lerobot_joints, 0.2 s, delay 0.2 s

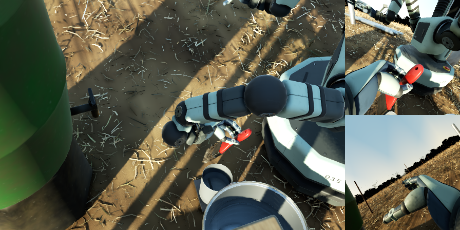R joints 144 -10 16 130 59 86 136, 544 -96 466, 62 78 4, 75 -61 26, 81, tips 13 -10 103, 18 89 104, 3 90 105, -11 90 102. L joints 133 36 1 90 39 -100 -112, 307 323 312, -89 -8 -45, -12 99 8, 21, tips 14 -24 104, 18 -58 105, 3 -58 104, -11 -57 102. Torso joints 19. Camera 246 921 1194, 24 -54 -81, -90 -43 2
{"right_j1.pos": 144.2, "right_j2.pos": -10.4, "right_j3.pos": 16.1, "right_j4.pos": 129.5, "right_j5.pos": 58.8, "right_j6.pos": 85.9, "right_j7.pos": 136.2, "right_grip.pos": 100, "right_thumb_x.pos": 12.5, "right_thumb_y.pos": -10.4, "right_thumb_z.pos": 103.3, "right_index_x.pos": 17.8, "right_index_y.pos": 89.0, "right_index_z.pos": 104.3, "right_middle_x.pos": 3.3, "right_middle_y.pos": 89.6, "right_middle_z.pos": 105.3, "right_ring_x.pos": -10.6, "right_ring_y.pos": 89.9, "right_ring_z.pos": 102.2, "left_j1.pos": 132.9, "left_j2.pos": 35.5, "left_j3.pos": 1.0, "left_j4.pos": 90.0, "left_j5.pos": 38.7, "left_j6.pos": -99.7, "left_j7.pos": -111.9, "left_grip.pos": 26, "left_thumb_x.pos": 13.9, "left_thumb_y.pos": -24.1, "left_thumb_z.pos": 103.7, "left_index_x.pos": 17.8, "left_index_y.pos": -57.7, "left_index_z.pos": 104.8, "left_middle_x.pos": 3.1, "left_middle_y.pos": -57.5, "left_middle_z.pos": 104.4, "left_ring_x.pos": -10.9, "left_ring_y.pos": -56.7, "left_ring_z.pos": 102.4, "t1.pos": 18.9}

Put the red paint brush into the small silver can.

{"right_j1.pos": 144.1, "right_j2.pos": -10.3, "right_j3.pos": 16.1, "right_j4.pos": 129.5, "right_j5.pos": 58.8, "right_j6.pos": 85.9, "right_j7.pos": 136.1, "right_grip.pos": 100, "right_thumb_x.pos": 12.5, "right_thumb_y.pos": -10.3, "right_thumb_z.pos": 103.3, "right_index_x.pos": 17.8, "right_index_y.pos": 89.0, "right_index_z.pos": 104.3, "right_middle_x.pos": 3.3, "right_middle_y.pos": 89.6, "right_middle_z.pos": 105.3, "right_ring_x.pos": -10.6, "right_ring_y.pos": 89.9, "right_ring_z.pos": 102.2, "left_j1.pos": 130.7, "left_j2.pos": 34.5, "left_j3.pos": -6.2, "left_j4.pos": 89.8, "left_j5.pos": 42.3, "left_j6.pos": -103.5, "left_j7.pos": -114.5, "left_grip.pos": 8, "left_thumb_x.pos": 15.9, "left_thumb_y.pos": -53.1, "left_thumb_z.pos": 90.6, "left_index_x.pos": 17.2, "left_index_y.pos": -39.2, "left_index_z.pos": 98.0, "left_middle_x.pos": 3.5, "left_middle_y.pos": -49.9, "left_middle_z.pos": 101.6, "left_ring_x.pos": -10.3, "left_ring_y.pos": -53.3, "left_ring_z.pos": 101.5, "t1.pos": 18.9}
